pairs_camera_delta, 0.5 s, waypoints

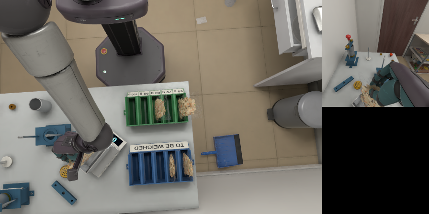R -304 174 723, -14 57 81, -96 -28 3, 2, tips 15 36 124, 21 53 125, 4 53 125, -12 50 122, -28 50 110. Base. Camera 1037, 0 -10 -99

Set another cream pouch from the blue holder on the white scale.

position x=-4 y=+10 z=+46 rotation rx=+0.2 ry=-0.2 rz=-0.9 grip=-2 thumb thumb_x=+1 thumb_y=+5 thumb_z=-2 index index_x=+0 index_y=-3 index_z=-1 middle middle_x=+0 middle_y=+0 middle_z=+0 ring ring_x=-1 ring_y=+0 ring_z=+0 little little_x=+0 little_y=+0 little_z=+0 | base forward=+0 left=+0 turn_left=+0.0
